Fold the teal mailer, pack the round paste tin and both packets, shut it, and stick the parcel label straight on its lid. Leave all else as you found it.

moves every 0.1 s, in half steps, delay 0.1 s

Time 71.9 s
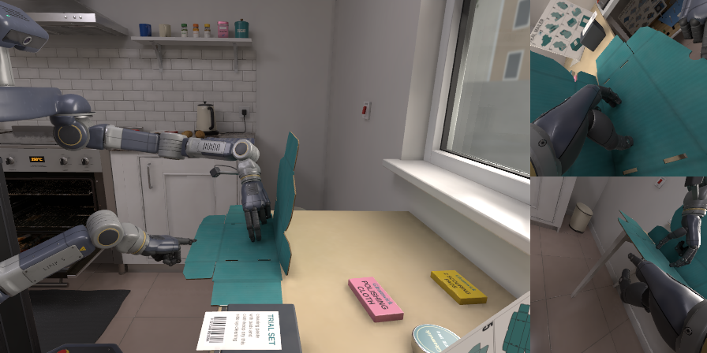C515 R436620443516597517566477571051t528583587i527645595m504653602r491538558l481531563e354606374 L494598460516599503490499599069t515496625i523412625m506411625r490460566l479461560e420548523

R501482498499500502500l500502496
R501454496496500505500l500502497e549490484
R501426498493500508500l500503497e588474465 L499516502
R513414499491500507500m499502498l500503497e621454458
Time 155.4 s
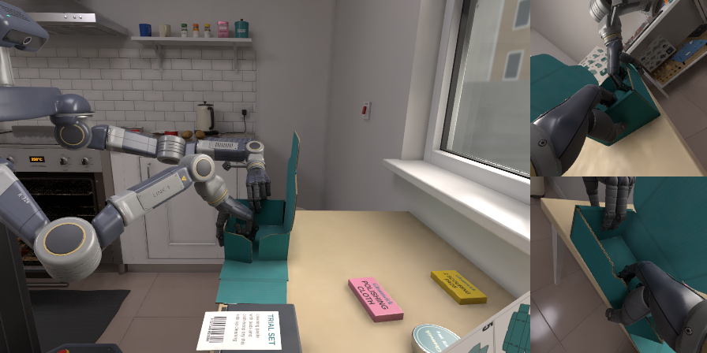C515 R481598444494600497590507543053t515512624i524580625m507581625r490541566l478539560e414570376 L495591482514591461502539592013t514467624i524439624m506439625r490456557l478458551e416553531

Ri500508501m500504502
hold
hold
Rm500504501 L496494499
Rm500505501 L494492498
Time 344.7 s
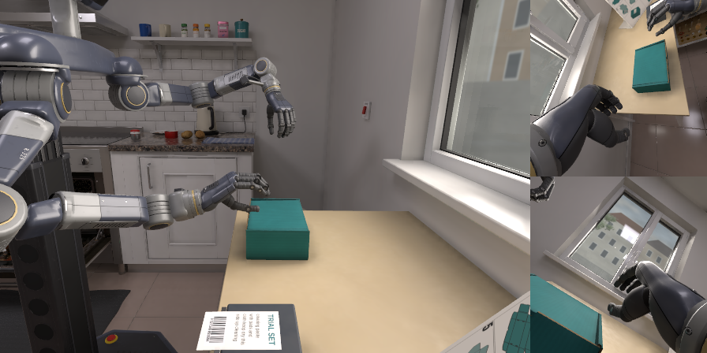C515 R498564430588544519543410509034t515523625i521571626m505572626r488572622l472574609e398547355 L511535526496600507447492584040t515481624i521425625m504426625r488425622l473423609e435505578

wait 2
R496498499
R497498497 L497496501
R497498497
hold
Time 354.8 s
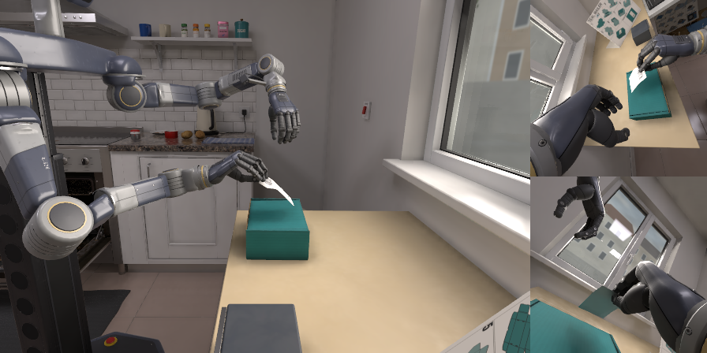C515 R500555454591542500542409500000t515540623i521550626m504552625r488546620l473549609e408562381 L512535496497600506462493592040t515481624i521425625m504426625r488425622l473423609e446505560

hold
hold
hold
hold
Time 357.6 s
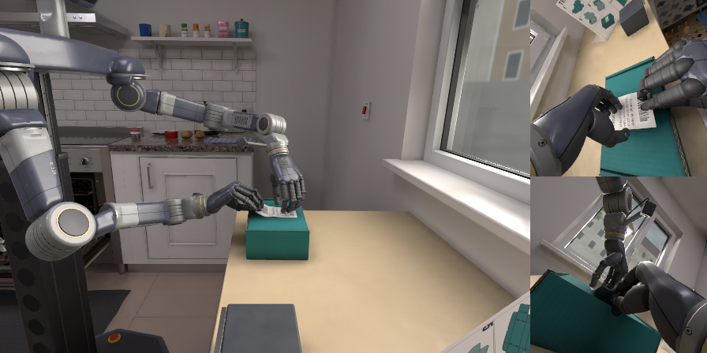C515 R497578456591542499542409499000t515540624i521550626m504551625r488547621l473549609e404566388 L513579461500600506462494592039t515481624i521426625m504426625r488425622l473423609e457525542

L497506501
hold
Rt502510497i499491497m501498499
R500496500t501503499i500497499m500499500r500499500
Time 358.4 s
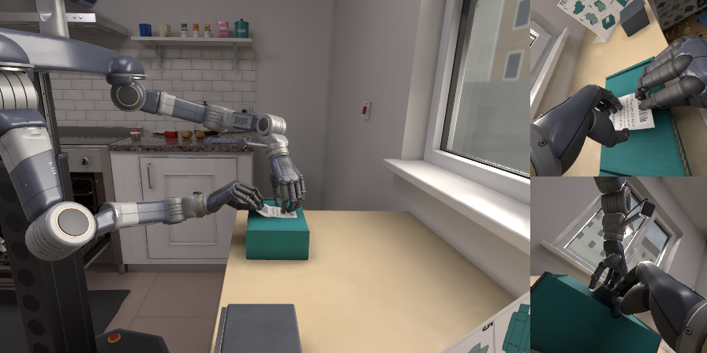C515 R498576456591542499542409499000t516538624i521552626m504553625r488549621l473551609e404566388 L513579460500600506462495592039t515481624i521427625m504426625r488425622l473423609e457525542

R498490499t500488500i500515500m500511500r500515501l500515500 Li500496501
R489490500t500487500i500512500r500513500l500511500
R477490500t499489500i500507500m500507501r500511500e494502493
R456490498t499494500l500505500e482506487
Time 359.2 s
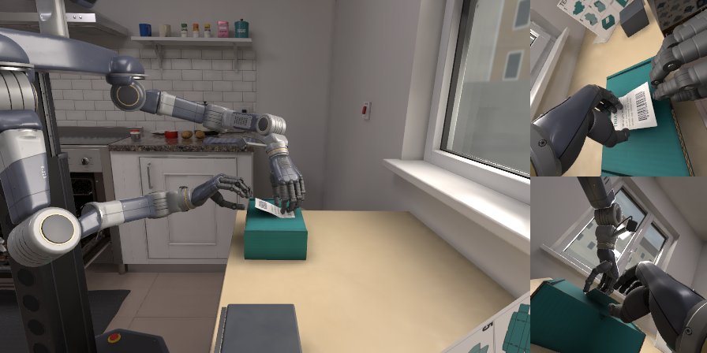C515 R485571455591541499541409499028t515522624i521565626m504565625r488566621l472568609e397568383 L513579461500600506462495593040t515481624i521426626m504426625r488425622l473423609e456525542

hold
R500498500
hold
R498496493t500496500i500504500m500504500r500504500l500504500 L499504502t500496500i500501501m500504500r500504500l500505500
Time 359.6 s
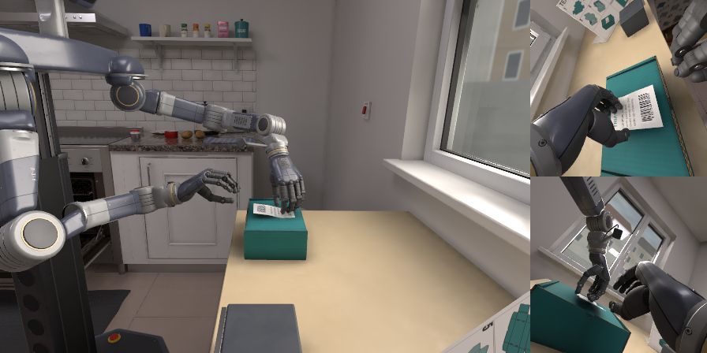C515 R479568452591542499542409499022t515528624i521565626m504565625r488566621l472568609e394567379 L513579460500600506463495593040t515481624i521426625m504426625r488425622l473423609e456525542

R496476464499490508500t500488500i500512500m500513500r500512500l500512500 L499494502i500503500r500505500
R490454434497480518500t500480500i500520500m500519500r500519501l499520500 L499484502502502501500t500496500i500504500
R485444420495476524500t500476500i500525500m500524500r500525500l500520498 L503482493498510499500t501492499i500505499
R483442419497476525500t501477500i500526499m500526500r500523501l501519495 L505490487496520499500t502481495i500510498m500505499
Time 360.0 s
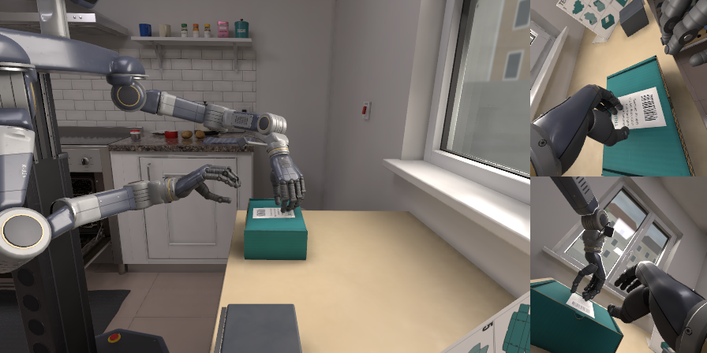C515 R479563445588547505547412503045t515517625i521577626m504577626r488577622l472580610e392561368 L513578461500600506463494593033t515477624i521429625m504430625r488430622l473428609e457525542

R485442420497476525500t500480499m500521500r500518499l501514494e466376391 L506498485496526499500t500500501i500501500m500501500
R486446429496476522500t500487498i500510498l500509496e464364408 L507500486494526498500i500498501
R490466458497486514500r500507499l500505498e475410448 L509500488494526498500m500498501
R495488485500496504500e490468486 L509502488494524498500
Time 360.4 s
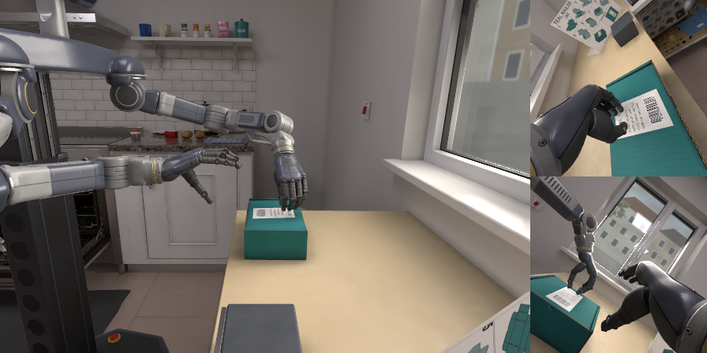C515 R475551429576563519561422516096t515490624i521603625m504605626r487602622l472601604e384535345 L515577457502600503480497598024t515471624i521432625m504432625r488430622l473428609e458526538

Rl500502499e500498500 L505512493496514499500
Ri500501500 L500522500
L497516501
hold
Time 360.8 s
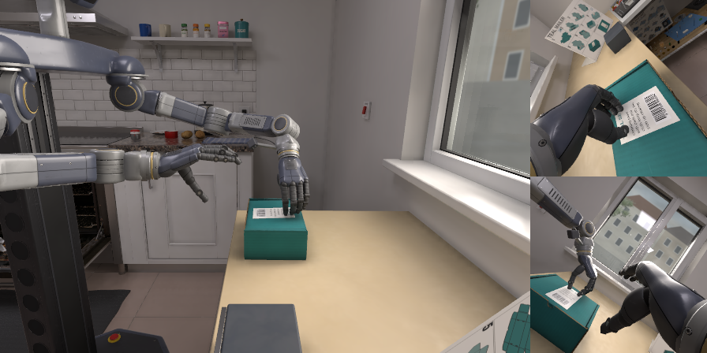C515 R475550427574564520562423517096t515488623i521606624m504606626r487607621l472604603e382531343 L517579455503600500491501600029t515475625i521431625m504431625r488430622l473428609e459528534

L491496501t500501500
L482484502
R499498502 L466480500500500500500e492494527
L451490501e490496533
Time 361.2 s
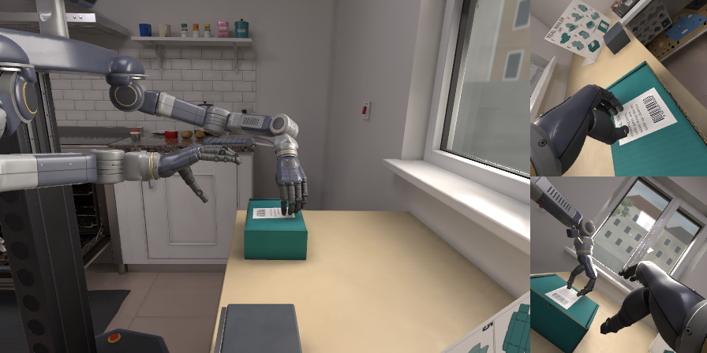C515 R475550427574564520562423516096t515488623i521604625m504606626r487607621l472604602e382532343 L514577455503600500491500600030t515476625i521431625m504431625r488430622l473428609e458527537

L463510501
L487524501
L497520501
hold
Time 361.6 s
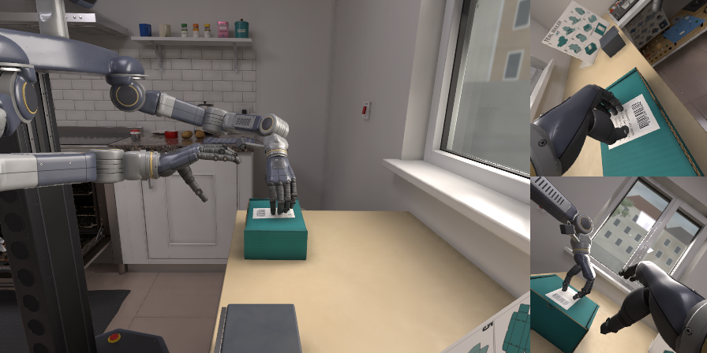C515 R474550427574564520562423516096t515488623i521604625m504606626r487607621l472604602e382531343 L508579456503600500491500600030t515476625i521431625m504431625r488430622l473428609e457528539

L493494502
L485482501
L466480500
L453490500
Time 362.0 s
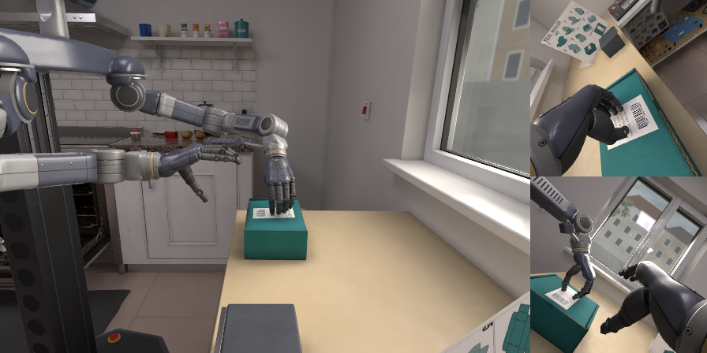C515 R475550427574564520562423516096t515488623i521604625m504606626r487607621l472604602e383532343 L506577455503600500491500600030t515476625i521431625m504431625r488430622l473428609e456528542

L466512500e491506514
L487526501e496510500
L499520502e497512497
L500506500e501504496
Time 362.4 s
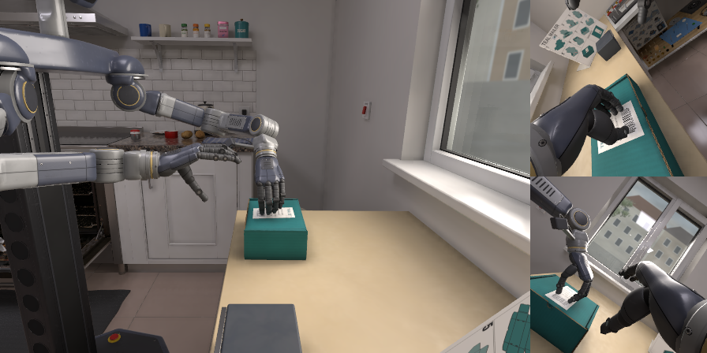C515 R474550427574564520562423516096t515488623i521604625m504606626r487607621l472604602e382531343 L501579456503600500491500600030t515476625i521431625m504431625r488430622l473428609e454529544

L496494500e502496501
L489482500t500499500e500492504
L478480500e496494511
L468490501e493500514
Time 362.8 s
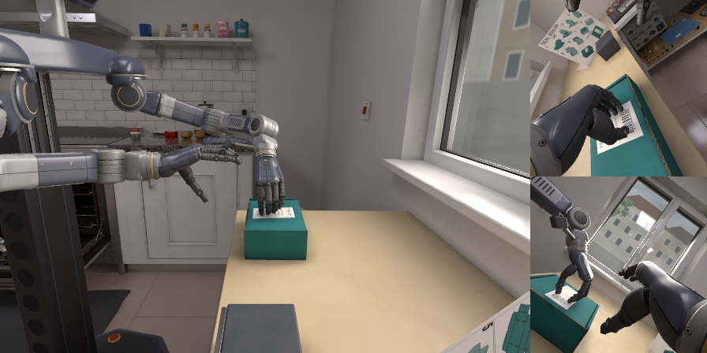C515 R475550427574564520562423516096t515488623i521604625m504606626r487607621l472604602e383531343 L500578455503600500491500600030t515476625i521431625m504431625r488430622l473428609e454529544

L476510502e493508508
L491524501e496514499
L500520500e497512497
L500506500e501502496
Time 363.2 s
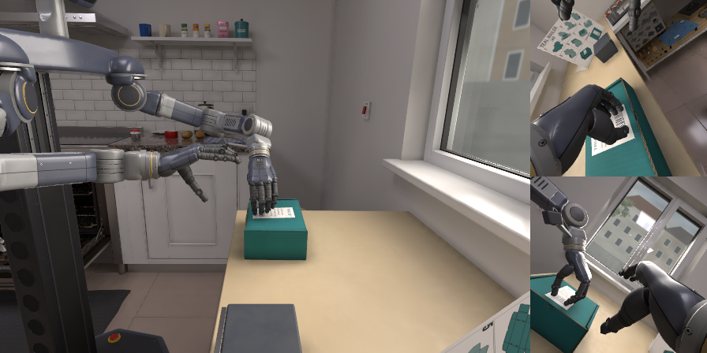C515 R474550427574564520562423516096t515488623i521604625m504606626r487607621l472604602e382532343 L496579456503600500491500600030t515475625i521431625m504431625r488430622l473428609e453530546

L499488502e503494499
L499464502e506482502
L500438511496492499500e500474517
L501430526494484498500e490476533
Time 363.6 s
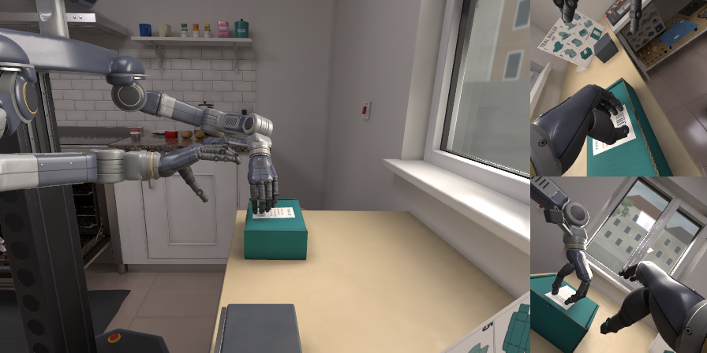C515 R475550427574564520562423516096t515488623i521604625m504606626r487607621l472604602e383531343 L496576456503600501491500600030t515475625i521431625m504431625r488430622l473428609e454528547

L502442552494482498500e479482545
L507462573494482500500e464496557
L510472583492480499500e457500559
L509474585494480500500
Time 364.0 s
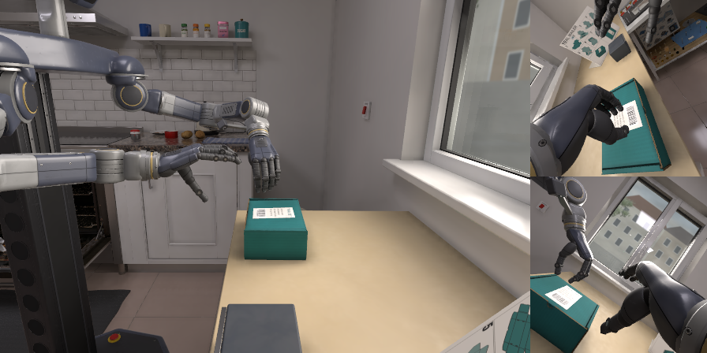C515 R474550427574564520562423516096t515488623i521604625m504606626r487607621l472604602e382532343 L497564466504600497478504598029t515475625i521431625m504431625r488430622l473428609e449525557

L508474582494480500500
L506476575494482498500
L503486548498490499500
hold
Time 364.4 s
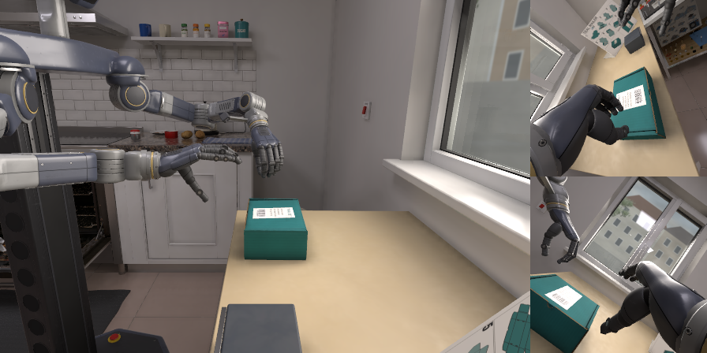C515 R475550427574564520562423516096t515488623i521604625m504606626r487607621l472604602e383532343 L500559483506599492464510593029t515475625i521431625m504431625r488430622l473428609e438526568

L500498500
hold
hold
hold
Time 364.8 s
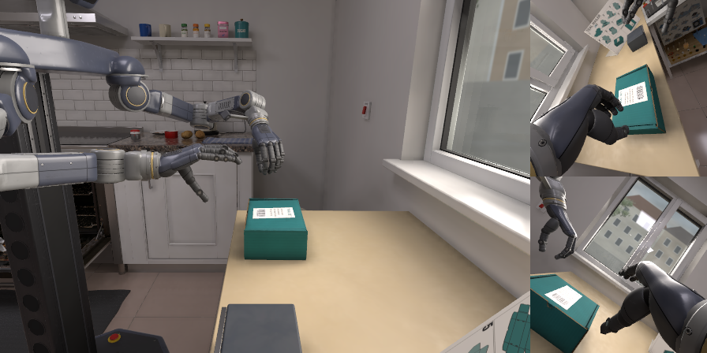C515 R475550427574564520562423516096t515488623i521604625m504606626r487607621l472604602e383532343 L500558485506600492463509592029t515475625i521431625m504431625r488430622l473428609e438526569

hold
R495498502
L498500499
hold
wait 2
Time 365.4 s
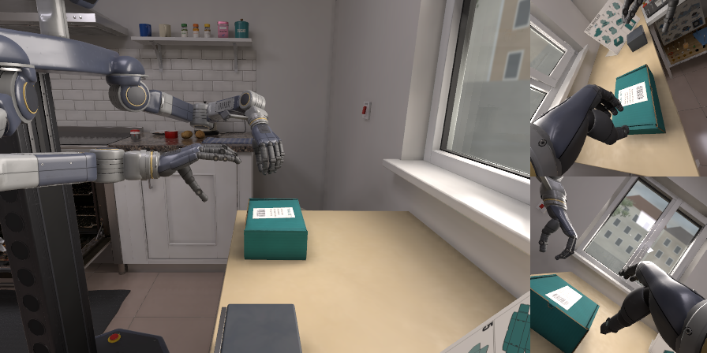C515 R474550427574564520562423516096t515488623i521604625m504606626r487607621l472604602e383532343 L500559485506600492463509592029t515475625i521431625m504431625r488430622l473428609e438526569

R498500499
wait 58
L487492512497492497500t500505500i500495500m500495500r500495500l500495500e482500515
L476486523493484495500t500514500i500486500m500486500r500487500l500486500e462504528
L472484528493482495500t500521500i500479500m500479500r500479500l500483500e456506531
L473486526493484495500t500525500i500475500m500476500r500480501l500481497e458506527
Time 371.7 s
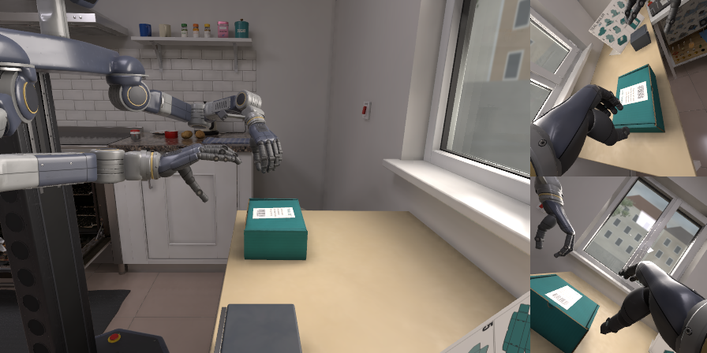C515 R475550427574564520562423516096t515488623i521604625m504606626r487607621l472604602e382532343 L498557488508599490458512590040t515481625i521425626m504425626r488425622l473422609e433526572

L475486527493484497500t500523498i500479499m500476499r500479500l500484494
L475486527493482497500t500516498m500484499l499487494
L475486527493482495500i500493498r500490499l499493496
L473486526493484495500i500497499l499495497
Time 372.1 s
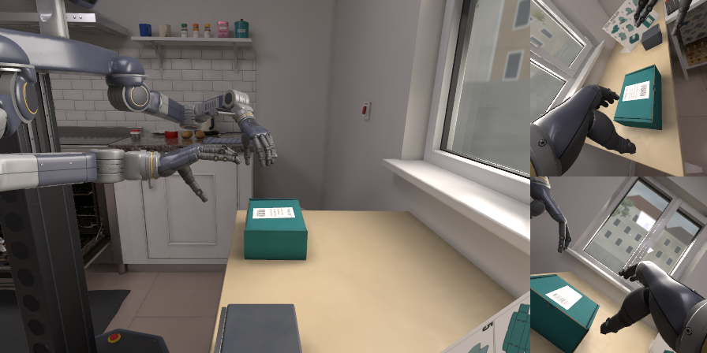C515 R474550427574564520562423516096t515488623i521604625m504606626r487607621l472604602e383532343 L493554494513598486447518583096t515509624i521397625m504396625r488398622l473401605e423528578

L473486526493484495500r500497500
L473486526493482495500l500498499
L473486526493482497500
L476486523494484498500
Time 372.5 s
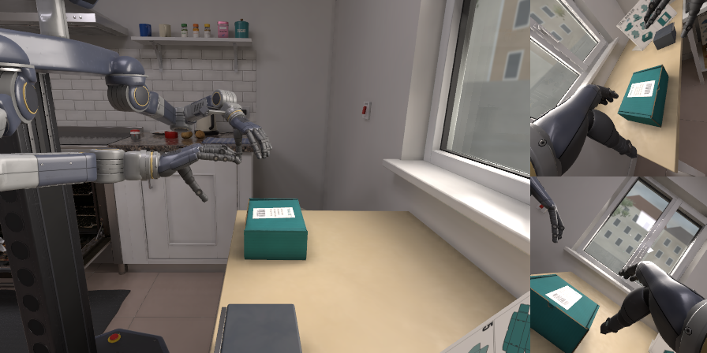C515 R474550427574564520562423516096t515488623i521604625m504606626r487607621l472604602e383532343 L488551499518597483437525574096t515512623i521394624m504394625r488393622l472396602e412531582

L484490513
L494496504e494492504
L500500500500500500500
hold
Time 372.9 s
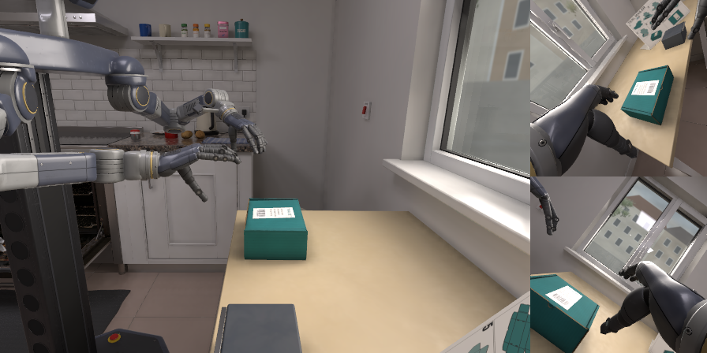C515 R474550427574564520562423516096t515488623i521604625m504606626r487607621l472604602e383532343 L485549503521596482433527568096t515512623i521394624m504394625r488393622l472395602e406531583

hold
L496498500
hold
hold
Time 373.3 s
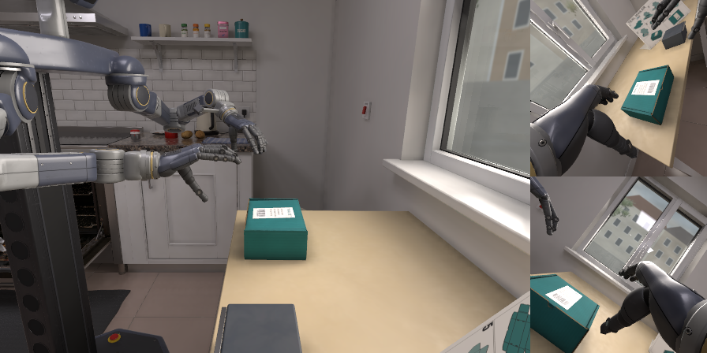C515 R474550427574564520562423516096t515488623i521604625m504606626r487607621l472604602e382532343 L485549503521596482432528568096t515512623i521394624m504394625r488393622l472395602e406531583

hold
hold
hold
hold
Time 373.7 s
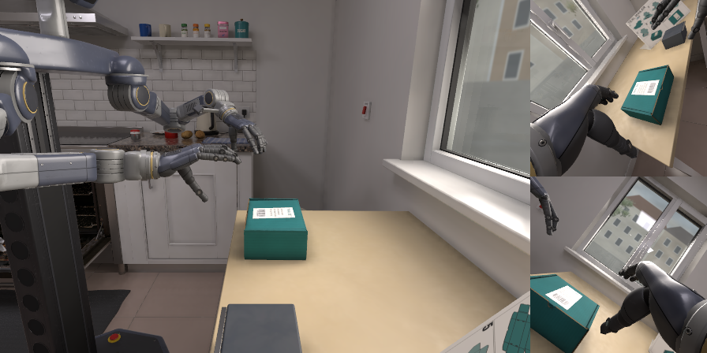C515 R474550427574564520562423516096t515488623i521604625m504606626r487607621l472604602e382532343 L485549503521596482432527568096t515512623i521394624m504394625r488393622l472395602e406531583

hold
hold
hold
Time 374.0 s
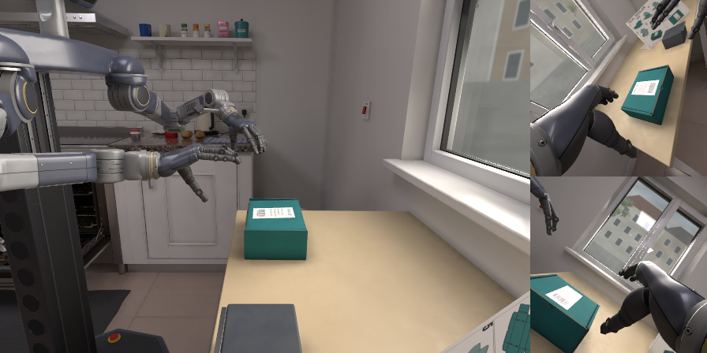C515 R474550427574564520562423516096t515488623i521604625m504606626r487607621l472604602e382532343 L485549503521596482432527568096t515512623i521394624m504394625r488393622l472395602e406531583

hold
hold
hold
hold
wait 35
done
